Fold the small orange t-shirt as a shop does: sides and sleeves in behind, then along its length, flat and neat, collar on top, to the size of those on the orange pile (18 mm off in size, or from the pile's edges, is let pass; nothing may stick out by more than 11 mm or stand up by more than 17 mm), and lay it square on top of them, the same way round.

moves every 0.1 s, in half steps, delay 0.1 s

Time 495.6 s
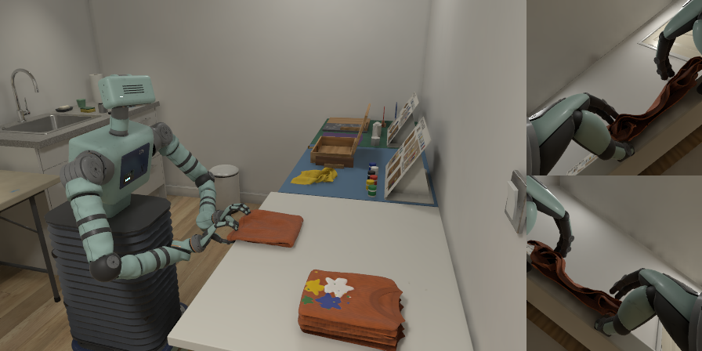C520 R470668559598520496520402495042t513512604i518567605m503567605e378663505 L479668589586520453480598506042t513489605i518435605m504434605e427664682

R497494501t500504500i500495500m500495500 L497494501t500496500i500505500m500505500
R497494501500500500500t500504500i500495500m500495500 L497494501t500496500i500504500m500505500
R497494501t500504500i500494500m500494500 L496494503t500496500i500504500m500505500
R497492501t500504500i500494500m500494500 L497494501t500496500i500504500m500505500
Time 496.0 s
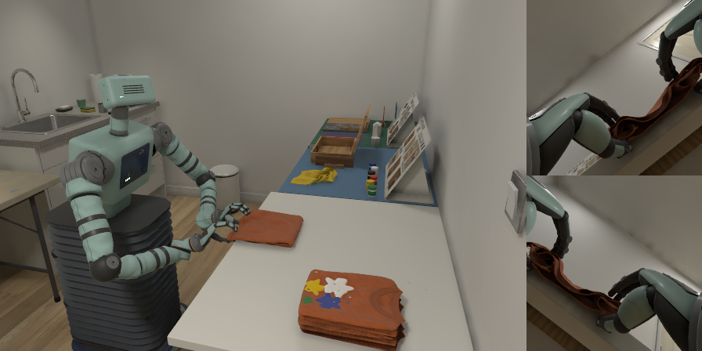C520 R470668559598520496520402494032t513516605i518561606m503561605e378663505 L479668589586520453480598506032t513485605i518440605m504440605e428663682

Rt500504500i500494500m500494500 L497494501t500495500i500504500m500505500
R497494501t500504500i500494500m500494500 L497492501t500495500i500504500m500506500
Rt500505500i500494500m500494500 Lt500495500i500504500m500506500
R496494500t500505500i500494500m500494500 L497494501t500495500i500504500m500506500
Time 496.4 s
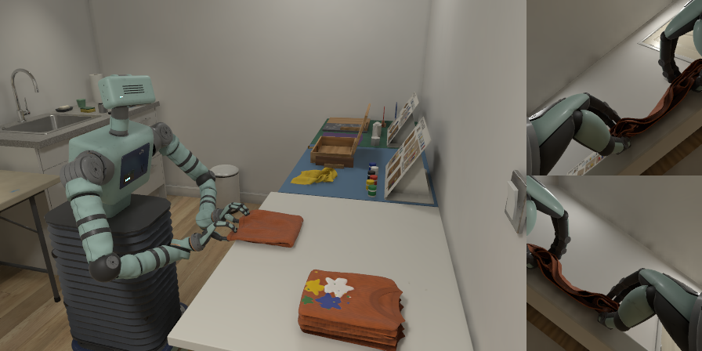C520 R470667559598520496520402494020t513521605i518554606m503553606e378663505 L478667589586520453480598506021t513480605i518445605m504446606e428663683

Rt500505500i500494500m500494500 L497494501t500495500i500505500m500506500
R497496501t500505500i500494500m500494500 Lt500495500i500505500m500506500
Rt500505500i500493500m500494500 Lt500495500i500505500m500506500
Rt500506500i500493499m500493499 Lt500495500i500505500m500506499
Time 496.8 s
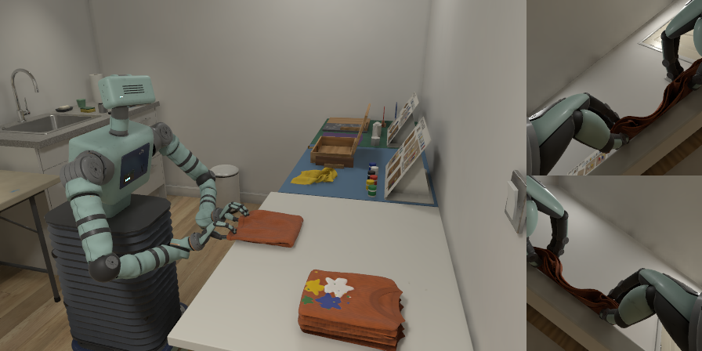C520 R469666559598520496520402494008t513526605i518547606m503546606e377662505 L478666589586520453480598506010t513474605i518451605m504453606e428663683

Rt500506500i500492498m500493499 Lt500494500i500505500m500507499
Rt500505499i500495498m500495498 Lt500493499i500506499
Rt501516495i498489496m501493497 Li500507499
Rt502527489i497482492m502489494 Lt500496499i500507498m500503498
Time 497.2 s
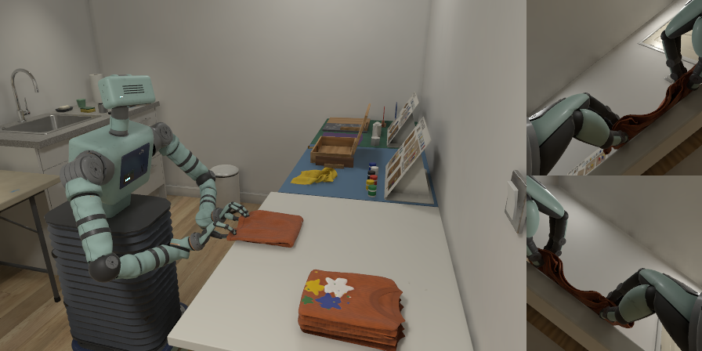C520 R469666559598520496520402494004t513526606i519543606m502543607e377662505 L478666589586520453480598506004t513472606i518454606m503458607e428663683

Rt504534484i496477488m502487493 Li499507498
Rm502487492 Lt501484495i498509496m501507496
Lt502473489i498515493m501510494
Lt504465483i497520489m501513492
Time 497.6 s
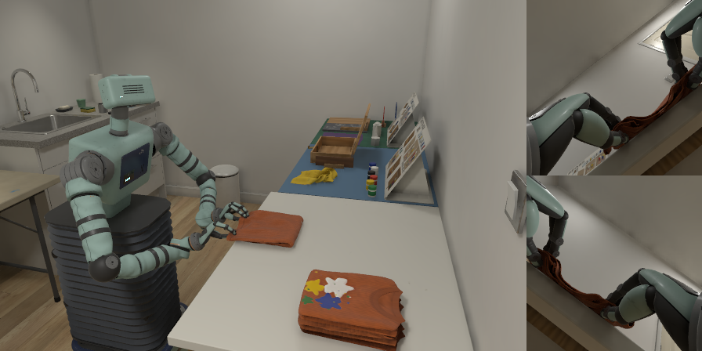C520 R469666559598520496520402494001t513528605i518541605m503542607e377662505 L478666589586520453480598506003t513473606i518457606m503458606e428663683

hold
Lm501513493
Lt504467484
hold
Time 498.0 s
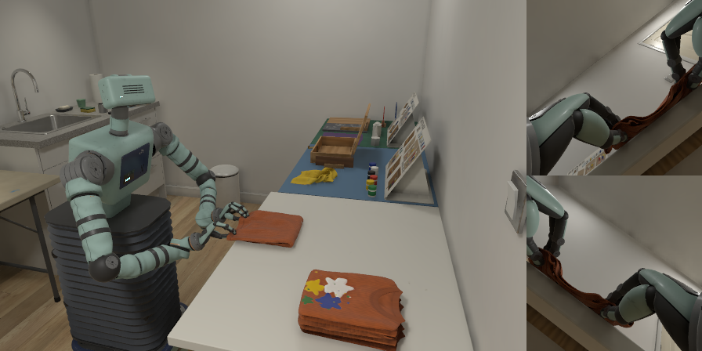C520 R469666559598520496520402494001t513528605i518541605m504542607e377662505 L478666589586520453480598506001t513471605i519457606m503458607e428663683

hold
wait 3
R500486500503500508500e506490492 L500486500501500507500
R503474499505500513500 L500474500503500512500
R503470499504500515500 L501470503504500515500
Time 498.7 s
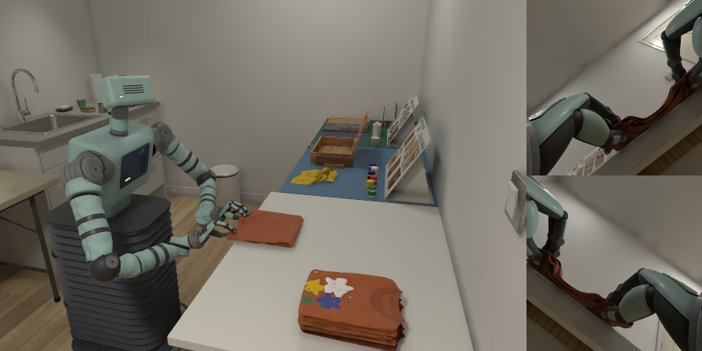C520 R470665559597524497524403493001t513528605i518541605m504542607e378662504 L478665589585524454476597506001t513471605i519457606m502458607e428662683

R501468498505500518500 L502470501505500518500
R501466498505500518500 L501468498505500518500
R503466499505500518500 L502466501506500516500
R504466500505500518500 L504466502505502518500
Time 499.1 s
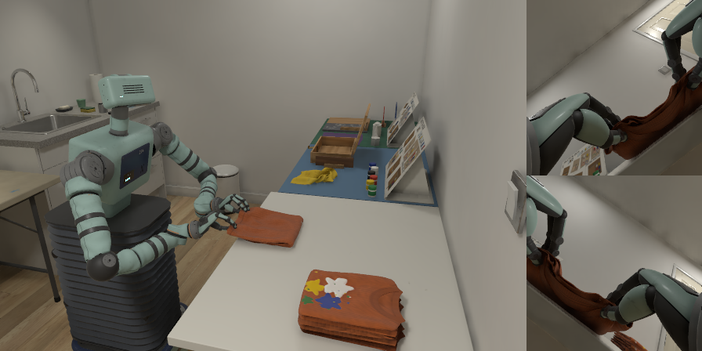C520 R470659558593537498536407490001t513528605i518541605m504542607e378659501 L479659589581537455464593510001t513471605i519457606m502458607e429660685

R504464500505500518500 L504464500504502520500
R505462498507500519500e519480487 L504462500505500518500e520484496
R506460496506500520500 L504460500507498519500i497520490e523484493
R506460496506500520500 L505460498506500520500e522484490
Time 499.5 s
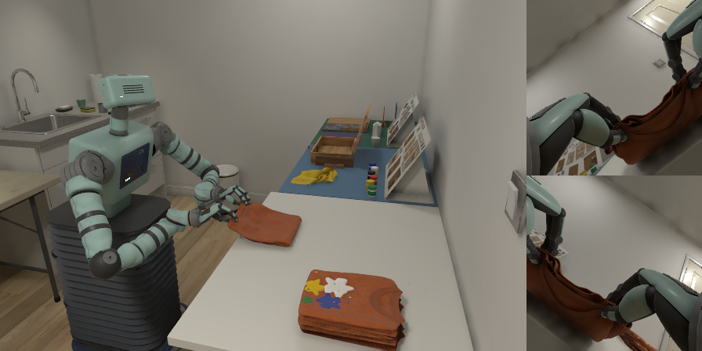C520 R472652558586550500550414486001t513527606i518541605m504542606e381656499 L480652589575550456451586513001t513471605i519457606m502458607e432657686

R505460498506500520500 L505460498506500520500
R507458499506500520500 L507458499506500520500m502513493
R508460497504500520500t504534483 L507460499506500520500
R510460498504500520500 L508460497506500520500
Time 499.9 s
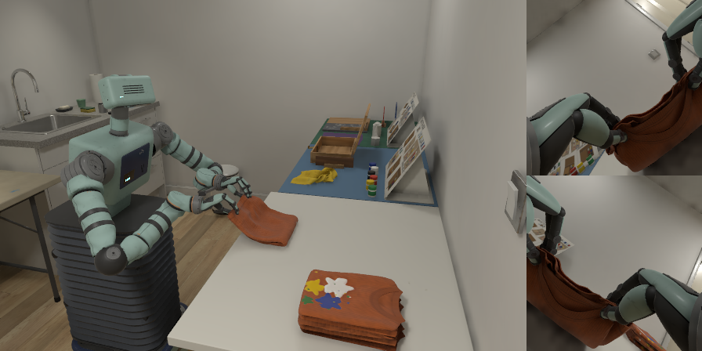C520 R473644557577563502563424482001t513527606i518541605m504541606e386652498 L482644588566563458438576517001t512471605i518457606m503459606e437654684

R510462498507500519500 L508462497504500520500e526480477
R508462497507500519500e532476502 L508462497505500518500e526478477
R508462497505500518500e532472502 L510462498506500516500e523480475
R510462498503500517500 L510462498505500518500e521480474
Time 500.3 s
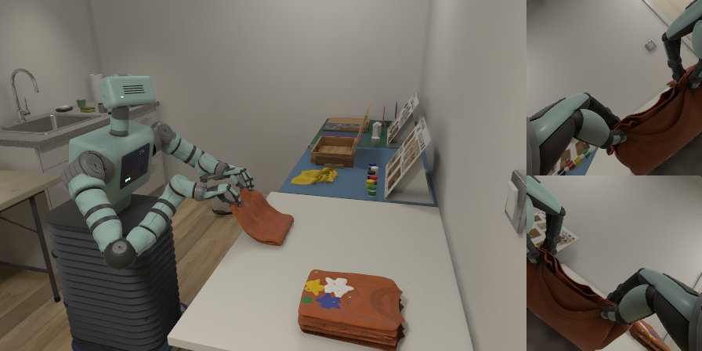C520 R476636557567574505573435480001t512527605i518540605m504541606e393648499 L484636588556573461427566520001t512471605i518457606m503459607e442650679

R510464498504500515500 L508466497505500518500e522480473
R508466497506500516500 L508466497504500515500
R507470499504500515500 L508468497505500513500
R504480500 L503478499503500508500
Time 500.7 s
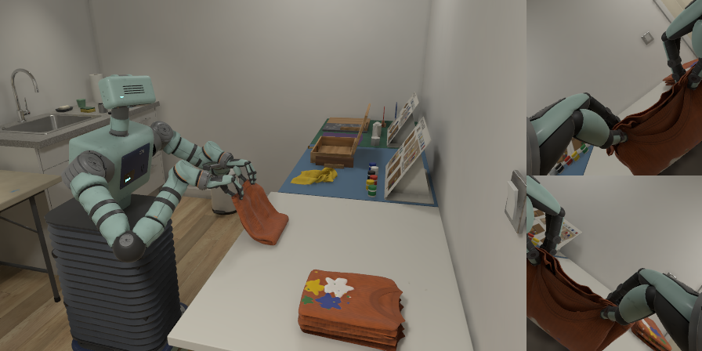C520 R478630556557581508581445478001t512527605i518540605m504541606e399643501 L486630587546581464420555522001t513472605i518457606m503459607e447646673

R500490500501500503500
hold
hold
hold
hold
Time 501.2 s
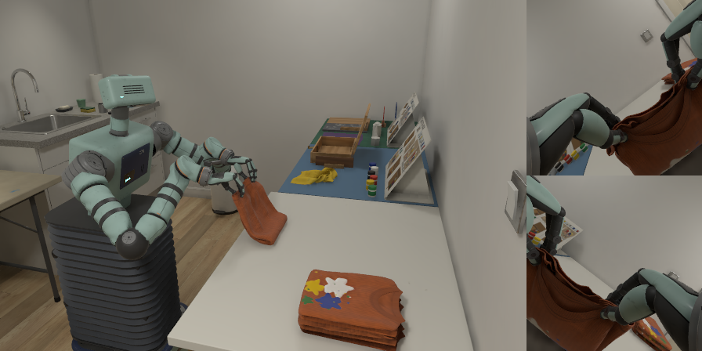C520 R478628556555583508582447478001t512527605i518540605m504541606e402641502 L486628587544582464419553523001t513472605i518457606m503459607e448645671

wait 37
R504488500502500505500 L505488498502500505500
R511478496502500510500 L512478497502500510500
R513474495502500510500 L515474496503498512500
R512474497504500511500 L513472495503498512500
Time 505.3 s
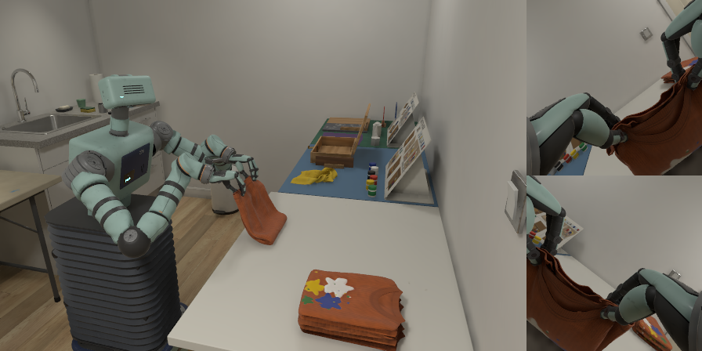C520 R479626556552585509584451477001t512527605i518540605m504541606e404640502 L488626587541584465417550523001t513472605i518457606m503459606e449643669

R510472498503500512500 L511472496503500512500
R507470499503500512500 L510472498503500512500
R507470499503500512500 L507470499503500512500
R504470500503500512500 L503468499505500513500
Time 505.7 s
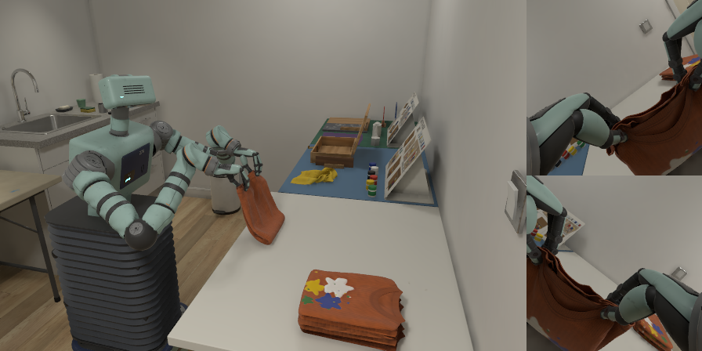C520 R482621555544589511588459476001t512527605i518540605m504541606e409634504 L491621586532589467412541524001t512472605i518457606m503459606e453638664

R500466500504500511500 L500466500504500511500
R498464499502500510500 L500466500502500510500t504466483
R497464501502500510500 L497464501502500510500
R496464503502500510500 L495462502503500508500
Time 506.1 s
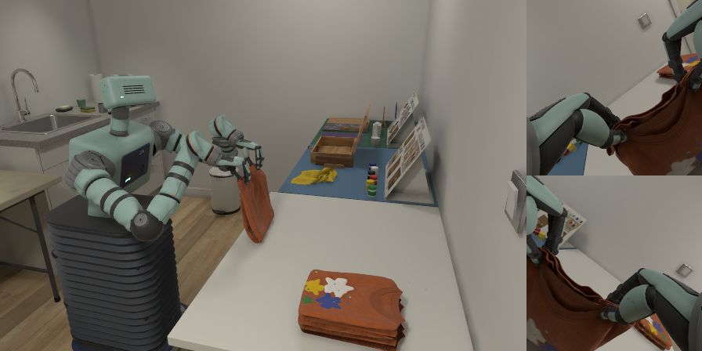C520 R483615555536592514591468475001t512527605i518540605m504541606e413628506 L492615586524592470408532525001t512472605i518457606m503459606e456632660

R495464502502500510500 L495464502503500508500
R493464501503500508500 L495466502502500510500
R493466501502500505500 L494466504
R492468503 L490466502501500503500
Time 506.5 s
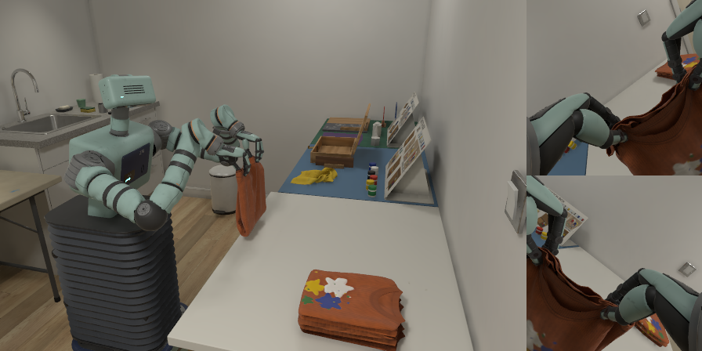C520 R482608555529594515593475475001t512527606i518540605m504541606e416620506 L491608586517594472406525525000t512472605i518458606m503459606e458625657

R488470503 L488468503
R485470504501502503500 L486470507502500501500
R482472505 L481472507501500503500
R480474506 L480474506
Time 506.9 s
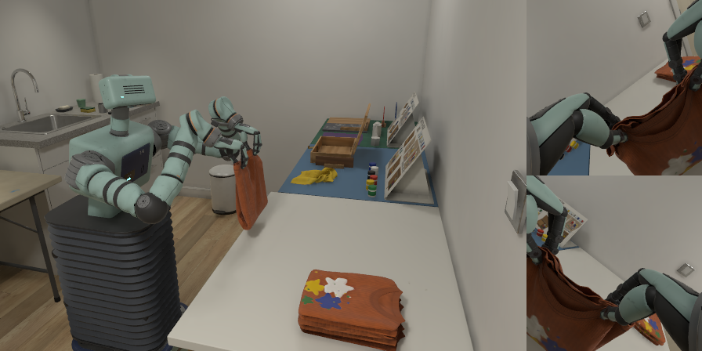C520 R480602555528595516594477474001t512527606i518540605m504541606e418614506 L489602586516595472406523526000t512472605i518458606m503459606e460619656

R479474508 L480476506
R479476508501498503500 L479476508
R477478507 L477476507501500503500e506466516
R475478506 L477476507e506456525
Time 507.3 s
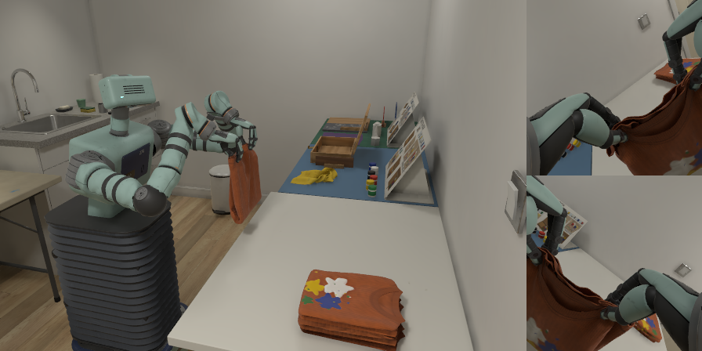C520 R476597557527595516594478474001t512527606i518540605m504541606e418608505 L485597588515595472406522525000t512472605i518458606m503459606e461613658

R475478506499500502500 L474480508
R477482507 L477482507
R484488506 L485486504
R495494502502500501500
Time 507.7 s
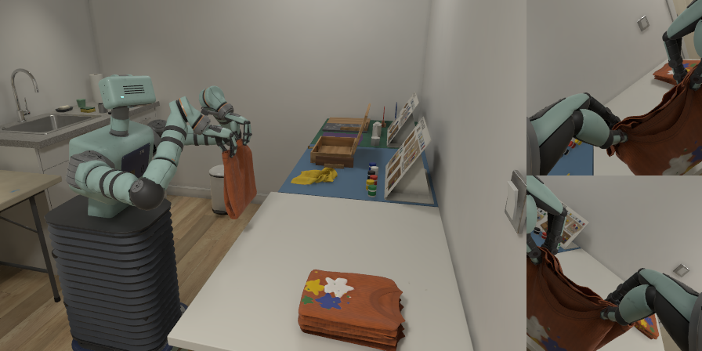C520 R471593558526595516594479474001t512527606i518540605m504541606e417602503 L480593589514595473406521525000t512472605i518458606m503459606e462604662

hold
hold
hold
hold
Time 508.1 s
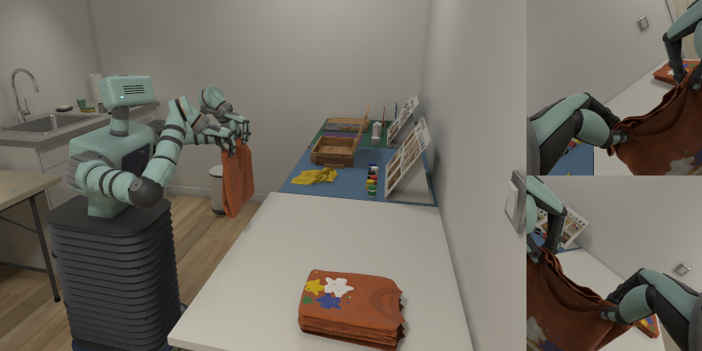C520 R471593558525595517594479474001t512527606i518540605m504541606e417602502 L480593589514595473406521525000t512472605i518458606m503459606e462603663

hold
hold
hold
hold
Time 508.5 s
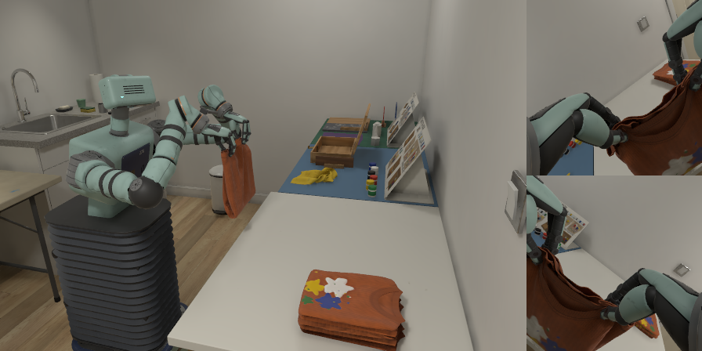C520 R471593558526595517594479474001t512527606i518540605m504541606e417602502 L480592589514595473406521525000t512472605i518458606m503459606e462603663

hold
hold
hold
hold
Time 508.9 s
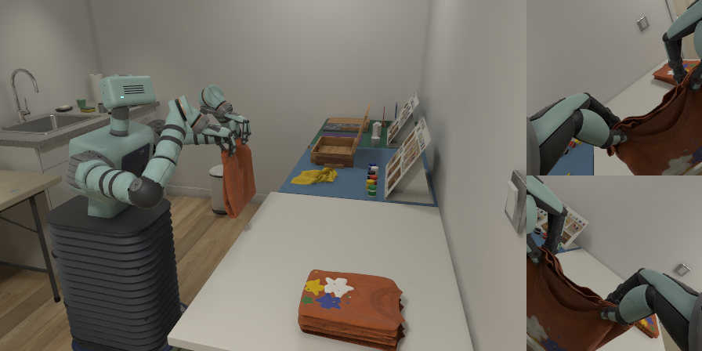C520 R471593558526595517594479474001t512527606i518540605m504541606e417602502 L480593589514595473406521526000t512472605i518458606m503459606e462603663

hold
hold
hold
hold
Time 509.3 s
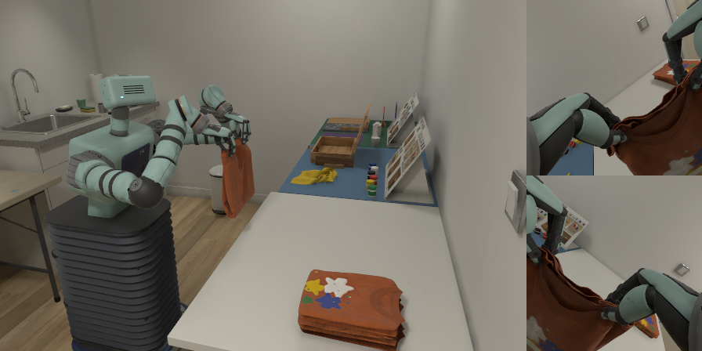C520 R471593558526595517594479474001t512527606i518540605m504541606e417602502 L480593589514595473406521526000t512472605i518458606m503459606e462603663

hold
hold
hold
hold
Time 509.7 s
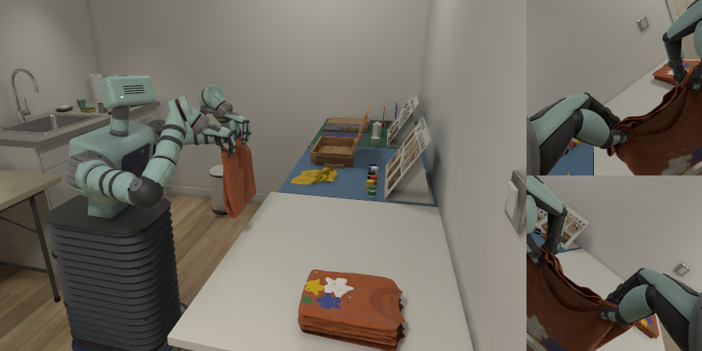C520 R471593558526595517594479474001t512527606i518540605m504541606e417602502 L480593589514595473406521526000t512472605i518458606m503459606e462603663

hold
hold
hold
hold
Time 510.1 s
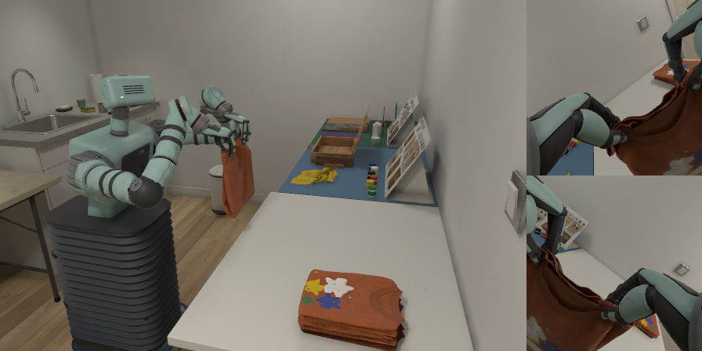C520 R471593558526595517594479474001t512527606i518540605m504541606e417602502 L480593589514595473406521526000t512472605i518458606m503459606e462603663

B502498500
B506493500
B512487500
B518480500
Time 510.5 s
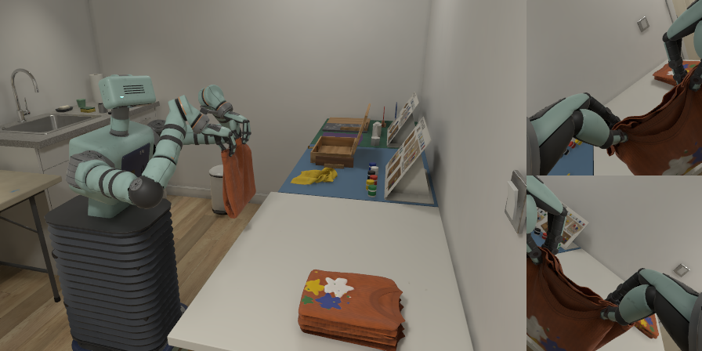C520 R471592557526595516594479474001t512527606i518540605m504541606e417602501 L480592588514595472406521525000t512472605i518458606m503459606e463603661

B523474500
B527469500
B532464499
B536460499
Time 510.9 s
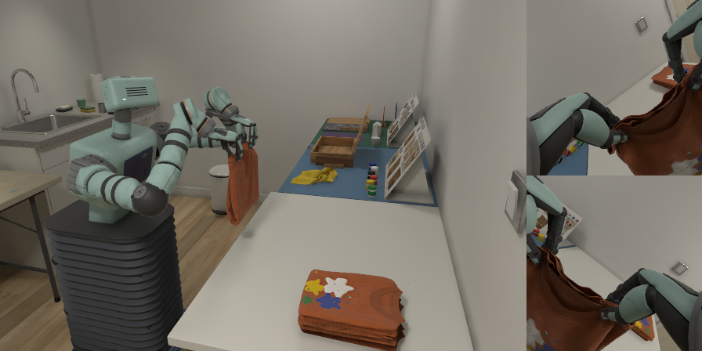C520 R478593543525595516594479474001t512527606i518540605m504541606e424602488 L487593574514595473406521526000t512472605i518458606m503459606e469604648

R496496498 B539457500
B542454500
B544451499
B545449499
